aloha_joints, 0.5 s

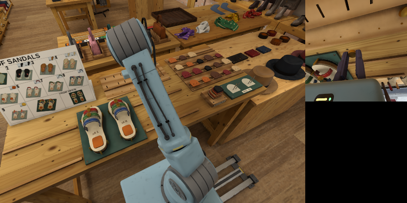R joints -13 42 -27 93 -141 -59 -7, 611 -41 61, 0 0 -100, 0 -100 0, 18. Torso joints 515. Base. Camera 10 151 626, 58 -28 -77, -43 -90 0
[-0.231, 0.737, -0.475, 1.620, -2.456, -1.034, -0.123, 0.25, 0.515, 0.000, 0.000, 0.000]

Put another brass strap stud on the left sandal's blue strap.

[-0.487, 0.593, -0.521, 1.829, -2.497, -0.963, 0.028, 0.01, 0.515, 0.000, 0.000, 0.000]
